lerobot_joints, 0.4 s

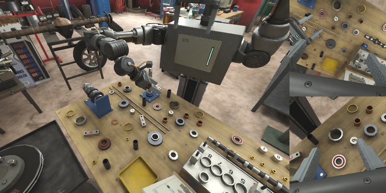R joints 92 41 -85 121 -57 41 -128, 350 -104 189, -52 56 -65, 73 68 0, 68. L joints 166 2 -108 96 -58 74 -165, 317 0 486, 0 0 -100, 0 100 0, 110. Torso joints 730. Base. Camera 853 143 618, -63 -40 -67, -54 84 0
{"right_j1.pos": 91.6, "right_j2.pos": 41.2, "right_j3.pos": -85.3, "right_j4.pos": 121.1, "right_j5.pos": -57.4, "right_j6.pos": 40.7, "right_j7.pos": -128.2, "right_grip.pos": 62, "left_j1.pos": 166.1, "left_j2.pos": 1.6, "left_j3.pos": -108.1, "left_j4.pos": 96.0, "left_j5.pos": -57.8, "left_j6.pos": 73.7, "left_j7.pos": -165.4, "left_grip.pos": 100, "t1.pos": 730.3, "forward.pos": 0.0, "left.pos": 0.0, "turn_left.pos": 0.0}

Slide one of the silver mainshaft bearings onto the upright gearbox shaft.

{"right_j1.pos": 88.1, "right_j2.pos": 28.6, "right_j3.pos": -97.7, "right_j4.pos": 112.4, "right_j5.pos": -65.3, "right_j6.pos": 41.8, "right_j7.pos": -156.9, "right_grip.pos": 61, "left_j1.pos": 166.1, "left_j2.pos": 1.6, "left_j3.pos": -108.1, "left_j4.pos": 95.9, "left_j5.pos": -57.8, "left_j6.pos": 73.7, "left_j7.pos": -165.4, "left_grip.pos": 100, "t1.pos": 730.3, "forward.pos": 0.0, "left.pos": 0.0, "turn_left.pos": 0.0}
